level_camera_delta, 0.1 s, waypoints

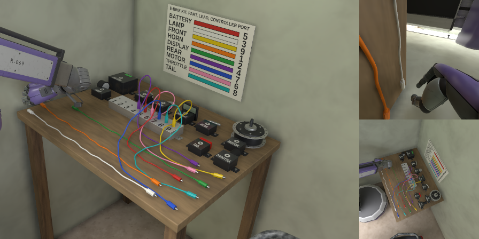R -508 610 1174, -66 50 56, -64 2 -77, 5, tips 15 30 122, 15 65 123, 6 36 87, -8 31 79, -18 32 71. Base. Camera 663, 4 48 88, 100 -9 0

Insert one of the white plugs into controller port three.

R500525500500500499499t500500500i500500499m500500499r500500500l501499500 B500501500
